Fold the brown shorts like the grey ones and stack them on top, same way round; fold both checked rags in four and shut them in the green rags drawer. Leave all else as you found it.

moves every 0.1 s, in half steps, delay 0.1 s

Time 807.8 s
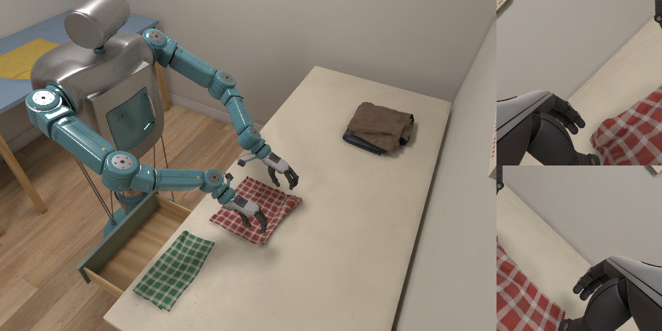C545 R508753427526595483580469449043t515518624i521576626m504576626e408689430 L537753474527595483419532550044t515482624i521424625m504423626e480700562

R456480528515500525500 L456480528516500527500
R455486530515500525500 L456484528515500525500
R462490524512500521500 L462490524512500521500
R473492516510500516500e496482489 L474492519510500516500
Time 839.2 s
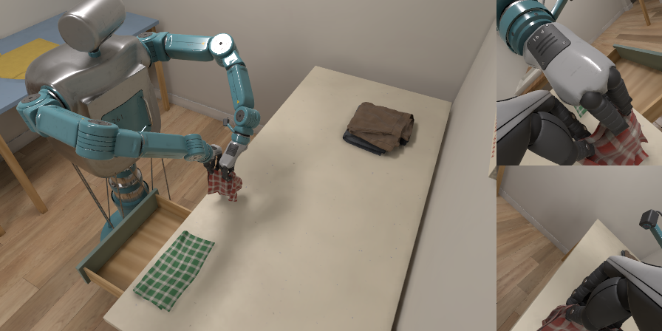C545 R471733475501600501553498585000t514536624i521549625m505549626e406651421 L486733465499600498550502587000t515466625i522452625m508450625e483656548

R517500525 L520500524 B500486499
R517500525 L517500525 B499485500
R518500528 L518500528 B499484500
R516500527 L518500528 B500484500
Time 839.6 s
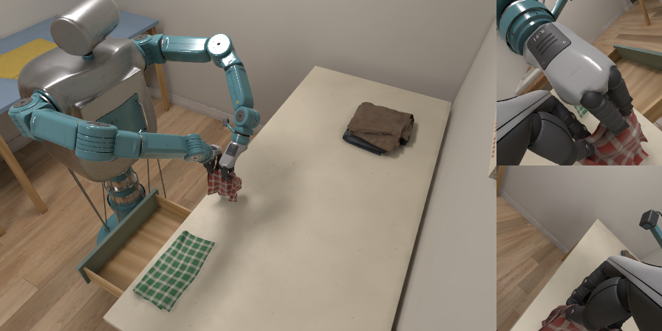C545 R472733475501600501553498585000t514536624i521549625m505549626e406652421 L486733465499600498550502587000t515466625i522452625m508450625e481656547

R517500525 L519500526 B500485500
R517500525 L520500524 B500486500
R517500525 L518500524 B499487500
R513500524 L514500522 B499488500
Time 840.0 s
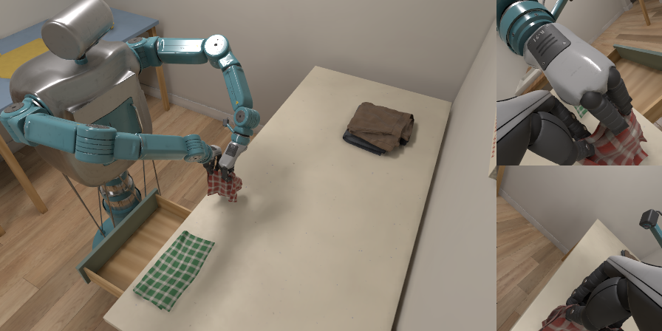C545 R471733475501600501553498585000t514536624i521549625m505549626e405653420 L486733465499600498550502587000t515466625i522452625m508450625e477657545

R512500521 L513500519 B500489499
R511500518 L512500517 B500490499
R509500513 L511500514 B500491500
R506500511 L508500512 B500493500
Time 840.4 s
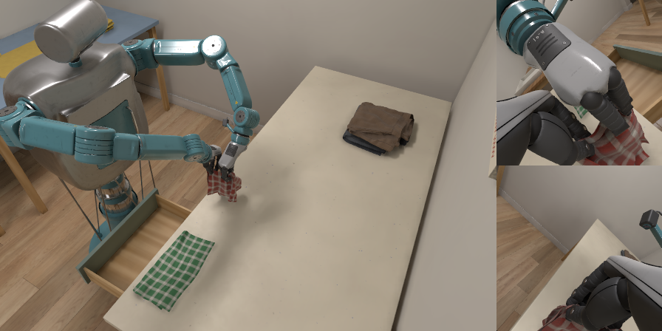C545 R471733474501600501553498585000t514536624i521549625m505549626e405654420 L485733464499600498550502587000t515466625i522452625m508450625e476657544

R505500509 L506500507 B500496500
R504500506 L505500504
hold
hold
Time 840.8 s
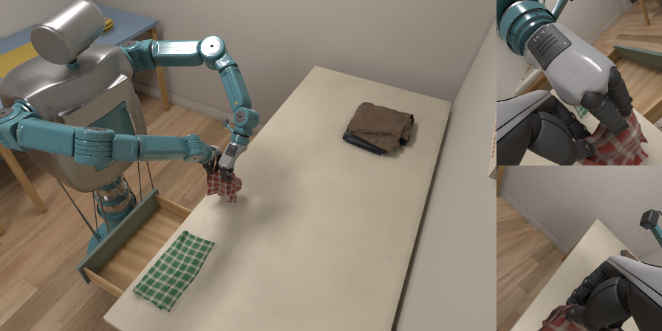C545 R471733474501600501553498585000t514536624i521549625m505549626e405655420 L485733465499600499550502587000t515466625i522452625m508450625e475657544

hold
hold
R500500500 L500500500
hold
